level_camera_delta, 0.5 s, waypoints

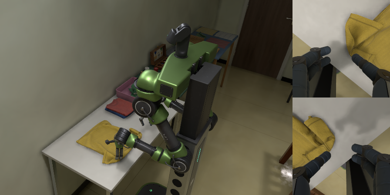R 98 1216 1498, -7 100 4, 94 5 35, 40, tips 0 -29 146, 12 28 146, -12 28 147. L -83 1224 1193, -7 100 4, -19 -6 98, 41, tips 0 29 146, 12 -28 147, -12 -28 147. Base. Camera 1328, 4 55 83, 100 -8 0

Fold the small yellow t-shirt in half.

R387533453496474491501t500500500i500500500m500500500 L477527602494530493499t500500500i500500500m500500500 B500500500
